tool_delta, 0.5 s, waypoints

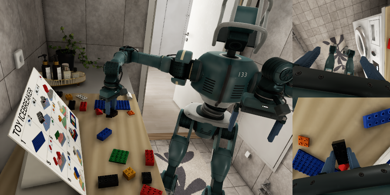R -114 494 797, 0 100 0, -50 0 -87, 30. L 376 340 501, 0 100 0, -95 0 31, 110. Base. Camera 562, 5 45 89, 99 -12 0

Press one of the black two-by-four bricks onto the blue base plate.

R461384491501500445492 L500500500 B500500500
